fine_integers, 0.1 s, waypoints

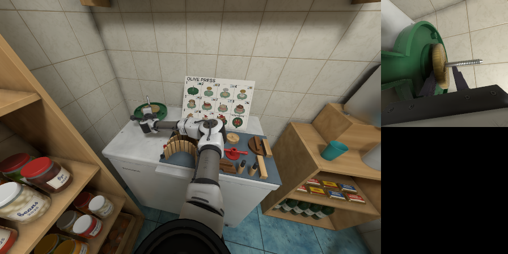R 997 157 72, 97 8 -23, 22 3 97, 38. Base. Head -8 41. Camera 254 -12 548, 75 -11 -65, -14 -99 0
99706,15704,7220,13166,14506,11385,3751,0,0,0,-1401,7135

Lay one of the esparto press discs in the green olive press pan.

99085,15590,7223,13109,14390,11496,3745,-80,12,3,-1404,7135
